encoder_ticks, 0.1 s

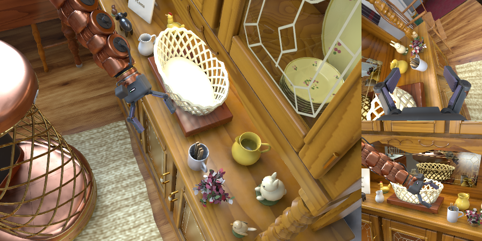R joints -24 10 -35 31 -17 3 -26, 600 123 167, 76 -38 -53, -65 -54 -54, 96. Torso joints 583. Camera 803 -335 953, -16 52 -84, 93 36 5
1775,2161,1653,2403,1852,2079,1755,96,583

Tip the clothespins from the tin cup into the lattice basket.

1779,2163,1637,2406,1852,2070,1758,96,583
